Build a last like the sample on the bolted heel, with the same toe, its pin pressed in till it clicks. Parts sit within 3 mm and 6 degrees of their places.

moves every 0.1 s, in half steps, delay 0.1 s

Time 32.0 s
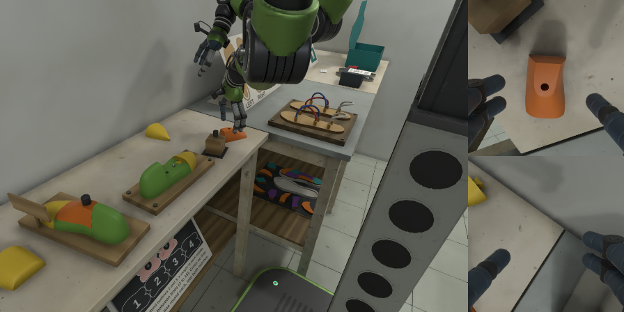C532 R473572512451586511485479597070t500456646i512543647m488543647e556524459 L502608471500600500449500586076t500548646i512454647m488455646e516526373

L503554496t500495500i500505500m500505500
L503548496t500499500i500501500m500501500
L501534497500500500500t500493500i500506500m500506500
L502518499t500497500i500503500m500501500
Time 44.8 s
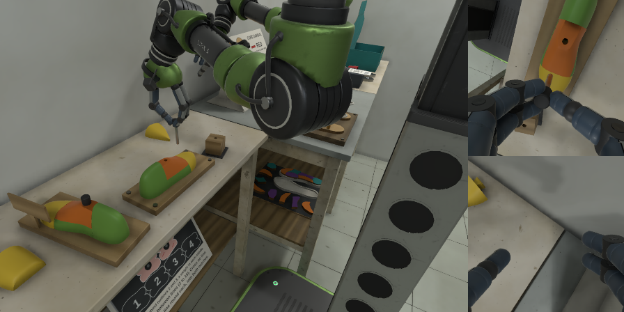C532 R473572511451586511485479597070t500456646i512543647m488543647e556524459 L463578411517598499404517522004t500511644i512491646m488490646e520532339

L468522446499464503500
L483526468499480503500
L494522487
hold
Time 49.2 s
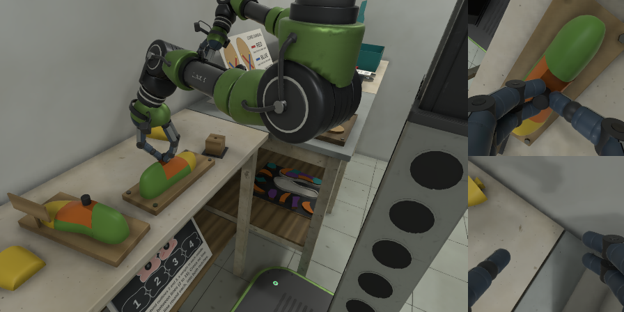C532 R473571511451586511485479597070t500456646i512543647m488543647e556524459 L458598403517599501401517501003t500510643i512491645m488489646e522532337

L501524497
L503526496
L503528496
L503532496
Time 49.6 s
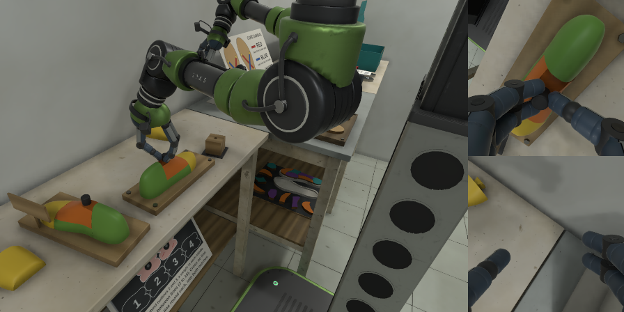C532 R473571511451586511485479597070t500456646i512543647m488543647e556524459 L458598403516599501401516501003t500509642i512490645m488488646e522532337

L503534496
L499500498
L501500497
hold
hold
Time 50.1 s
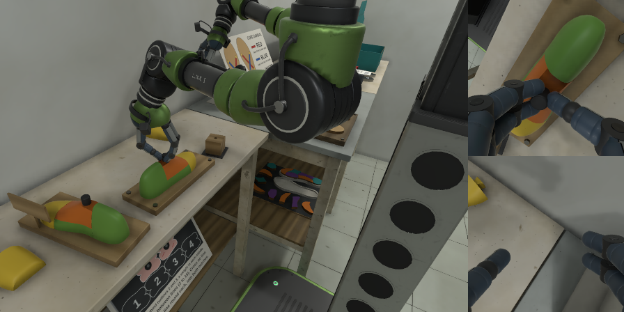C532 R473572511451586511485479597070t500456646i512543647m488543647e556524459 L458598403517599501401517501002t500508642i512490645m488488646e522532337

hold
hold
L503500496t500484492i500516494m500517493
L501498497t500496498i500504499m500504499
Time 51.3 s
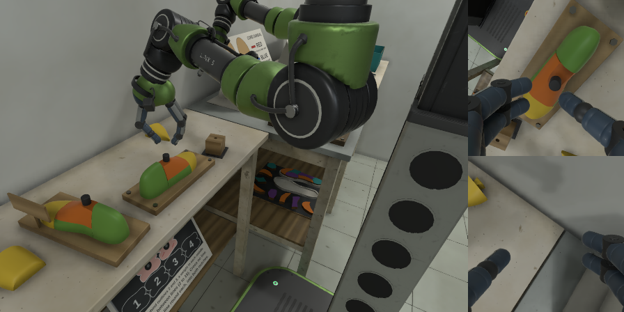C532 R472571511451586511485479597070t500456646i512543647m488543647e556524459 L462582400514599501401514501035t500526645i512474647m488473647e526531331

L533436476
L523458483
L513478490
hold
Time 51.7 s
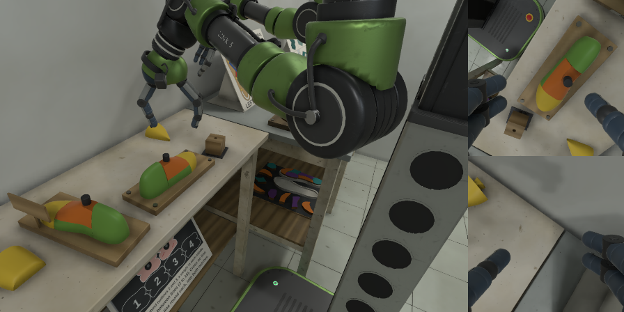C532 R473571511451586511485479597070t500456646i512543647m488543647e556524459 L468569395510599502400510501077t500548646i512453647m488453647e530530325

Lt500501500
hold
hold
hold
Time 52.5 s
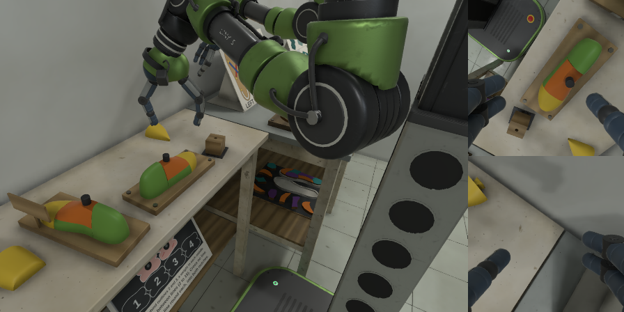C532 R472571511451586511485479597070t500456646i512543647m488543647e556524459 L469568395510599502401510501079t500549646i512453647m488453647e530530325

hold
hold
hold
hold
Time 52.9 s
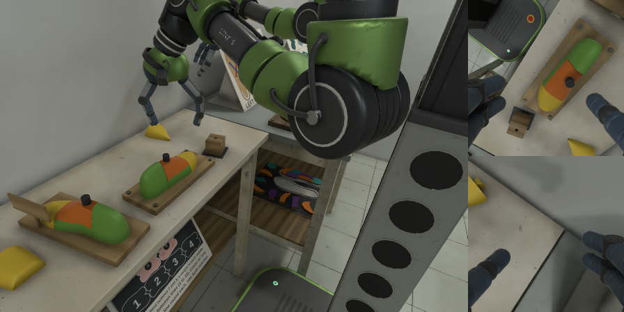C532 R472571511451586511485479597070t500456646i512543647m488543647e556524459 L469568395510599502401510501079t500549646i512453647m488453647e530530325

done
